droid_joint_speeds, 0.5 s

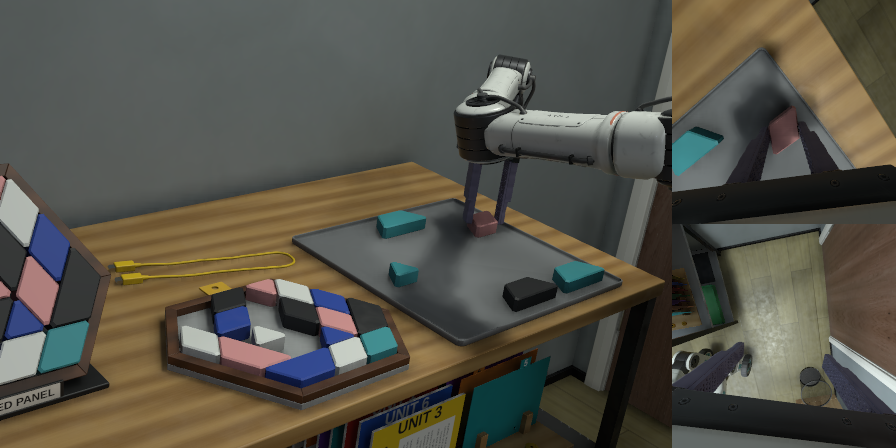R joints -40 125 36 75 118 -88 6, 483 -473 226, 0 0 -100, 0 -100 0, 128. L joints 75 24 -74 67 -106 93 29, 570 169 33, -1 0 -100, -20 -98 0, 48. Torso joints 328. Base. Camera -821 1101 692, 83 -39 -39, -37 -92 11

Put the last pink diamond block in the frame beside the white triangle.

[0.00, 0.00, 0.00, 0.00, 0.00, 0.00, 0.00, 0.00, 0.06, 0.01, 0.02, 0.03, 0.03, 0.07, 0.01, 0.72, 0.000, 0.000, 0.000, 0.000]
